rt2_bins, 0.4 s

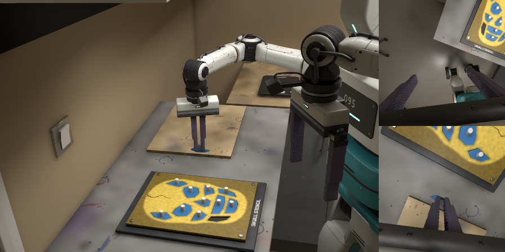R 466 -310 73, 0 -1 -100, 98 -18 0, 11. L 374 234 290, 0 0 -100, 0 -100 0, 128. Base. Camera 754 873 779, -19 -87 -46, -97 24 -6

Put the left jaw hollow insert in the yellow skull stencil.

0 137 207 128 128 129 156 255 128 128 128 128 128 128 0 128 128 128
